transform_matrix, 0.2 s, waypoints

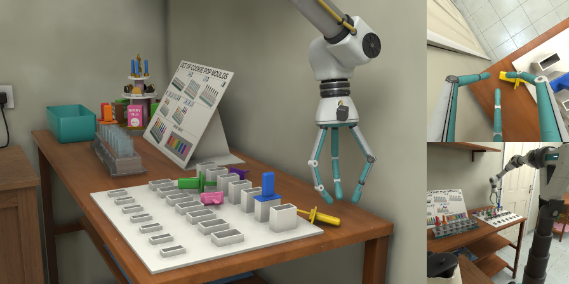R 136 -859 61, -20 -9 -98, 49 85 -17, 42, tips 0 -27 200, 24 14 199, -24 13 199. Base. Camera -843 -681 419, 97 8 -25, 8 -100 0
matrix: -0.850 0.490 -0.196 0.136 0.513 0.854 -0.086 -0.859 0.125 -0.174 -0.977 0.061; gripper: 0.042; thumb: 0.000 -0.027 0.200; index: 0.024 0.014 0.199; middle: -0.024 0.013 0.199
base: 0.000 0.000 0.000

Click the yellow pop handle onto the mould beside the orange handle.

matrix: -0.200 0.962 -0.187 0.136 0.980 0.198 -0.031 -0.861 0.007 -0.189 -0.982 0.061; gripper: 0.043; thumb: 0.000 -0.028 0.199
